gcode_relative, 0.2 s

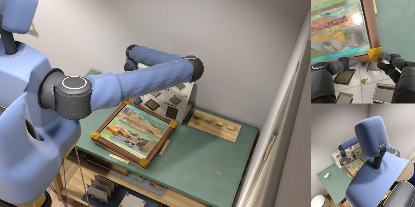R 707 -140 90, 3 -1 -100, 38 92 0, 54, tips 0 -23 158, 15 56 171, -15 51 171. Base. Camera -650 -859 1571, 66 27 -70, 43 -90 5

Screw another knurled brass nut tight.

G91 G1 X-4.5 Y2.3 Z-0.7 A-0.3 B0.0 C0.7 S38.7
